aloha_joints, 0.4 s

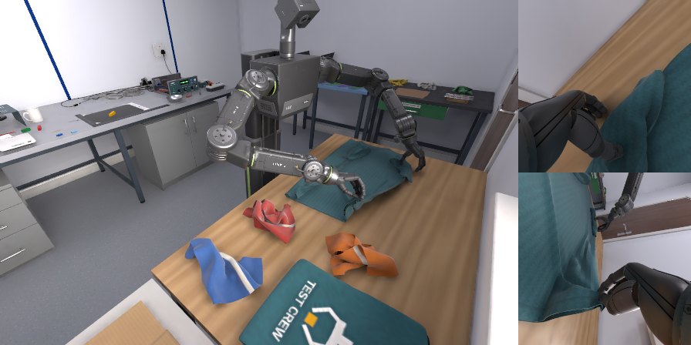R joints 49 62 -75 110 54 -14 -32, 531 -165 880, 65 8 -76, 17 96 24, 0, tips 14 43 100, 19 52 106, 2 47 104, -10 43 102, -24 45 92. L joints 71 58 -100 92 49 -46 61, 547 320 802, -12 -2 -99, -98 -12 12, 56, tips 12 -5 105, 18 -73 105, 3 -74 105, -11 -75 102, -22 -73 92. Torso joints 726. Base. Camera 796 -844 1412, -63 56 -54, 68 73 -3
[1.246, 1.019, -1.751, 1.602, 0.861, -0.798, 1.070, 0.69, 0.012, -0.005, 0.105, 0.018, -0.073, 0.105, 0.003, -0.074, 0.105, -0.011, -0.075, 0.102, -0.022, -0.073, 0.092, 0.848, 1.081, -1.303, 1.921, 0.943, -0.238, -0.553, 0.00, 0.014, 0.043, 0.100, 0.019, 0.052, 0.106, 0.002, 0.047, 0.104, -0.010, 0.043, 0.102, -0.024, 0.045, 0.092, 0.726, 0.000, 0.000, 0.000]

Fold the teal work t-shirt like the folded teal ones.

[1.231, 1.013, -1.750, 1.592, 0.840, -0.785, 1.083, 0.62, 0.012, -0.008, 0.105, 0.018, -0.071, 0.105, 0.003, -0.072, 0.105, -0.011, -0.070, 0.102, -0.023, -0.071, 0.092, 0.849, 1.081, -1.303, 1.921, 0.944, -0.238, -0.553, 0.00, 0.019, 0.070, 0.080, 0.016, 0.026, 0.093, 0.004, 0.037, 0.099, -0.010, 0.043, 0.102, -0.024, 0.045, 0.092, 0.726, 0.000, 0.000, 0.000]
